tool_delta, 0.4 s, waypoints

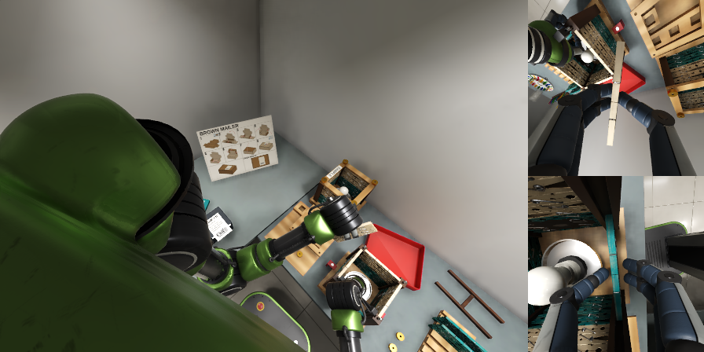R 301 891 82, 14 98 -16, -75 0 -66, 19, tips 0 -19 146, 12 18 147, -12 18 147. L 279 672 261, 45 89 -11, -2 13 99, 1, tips 0 9 144, 12 -10 146, -12 -10 146. Base. Camera 993, 0 82 58, 100 0 0

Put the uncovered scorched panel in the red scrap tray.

R500500500500500500487t500507500i500493500m500493500 L500500500500500500499t500466477i500531481m500532480 B500500500
